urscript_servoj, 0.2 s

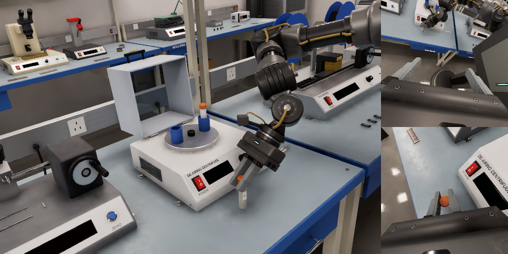R joints 45 74 -62 125 -51 -53 -49, 496 -455 88, 66 -17 -74, -25 -97 0, 18. L joints 97 34 -61 113 -65 37 -84, 416 42 412, -26 -73 -63, -97 19 18, 110. Torso joints 735. Camera 971 3 545, -55 -72 -41, -77 64 -9
servoj([0.7779, 1.2940, -1.0736, 2.1786, -0.8886, -0.9176, -0.8502]) # right
rq_move(213) # right
servoj([1.6874, 0.5976, -1.0687, 1.9740, -1.1326, 0.6405, -1.4660]) # left
rq_move(0) # left
set_torso([0.735])

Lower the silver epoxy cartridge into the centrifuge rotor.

servoj([0.9484, 1.3125, -1.1012, 2.2400, -1.1205, -0.8502, -0.6574]) # right
rq_move(255) # right
servoj([1.6875, 0.5982, -1.0681, 1.9752, -1.1324, 0.6406, -1.4651]) # left
